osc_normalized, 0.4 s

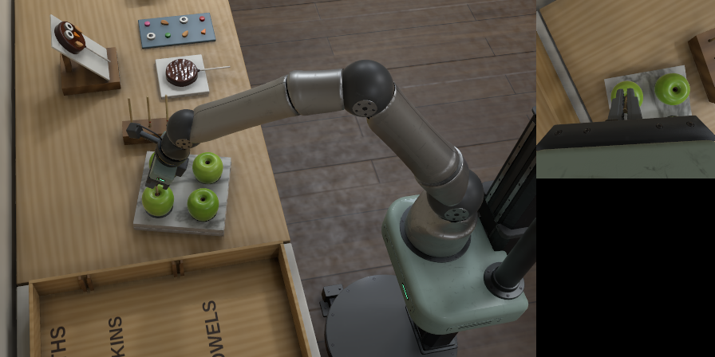R 664 -191 132, 37 -13 -92, -34 -94 0, 5. Camera 653 666 1389, -16 -54 -83, -98 21 6

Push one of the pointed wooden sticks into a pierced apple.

[0.001, 0.000, -0.042, 0.000, 0.000, 0.000, 1.00]
